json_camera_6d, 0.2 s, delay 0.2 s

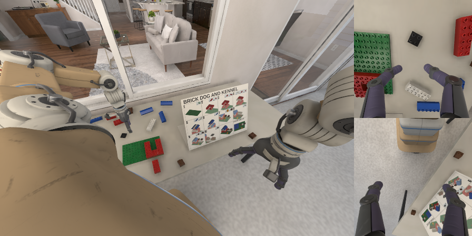R 248 164 384, 0 67 75, -74 -50 45, 126, tips 0 -74 146, 0 74 147. L -284 54 712, 1 67 74, -41 -67 62, 46, tips 0 32 146, 0 -31 146. Base. Head 42 48. Camera 639, 0 -67 -75
{"right": {"position": [0.248, 0.164, 0.384], "rotation": [-0.669, 0.554, -0.496, -0.744, -0.498, 0.446], "gripper": 0.126, "thumb": [0.000, -0.074, 0.146], "index": [0.000, 0.074, 0.147]}, "left": {"position": [-0.284, 0.054, 0.712], "rotation": [-0.913, 0.306, -0.269, -0.407, -0.674, 0.616], "gripper": 0.046, "thumb": [0.000, 0.032, 0.146], "index": [0.000, -0.031, 0.146]}, "base": [0.000, 0.000, 0.000], "head": [0.731, 0.839]}

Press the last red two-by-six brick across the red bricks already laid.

{"right": {"position": [0.248, 0.164, 0.384], "rotation": [-0.669, 0.554, -0.496, -0.744, -0.498, 0.446], "gripper": 0.126, "thumb": [0.000, -0.074, 0.146], "index": [0.000, 0.074, 0.147]}, "left": {"position": [-0.353, 0.003, 0.759], "rotation": [-0.884, 0.353, -0.305, -0.467, -0.663, 0.586], "gripper": 0.046, "thumb": [0.000, 0.032, 0.146], "index": [0.000, -0.031, 0.146]}, "base": [0.000, 0.000, 0.000], "head": [0.729, 0.839]}
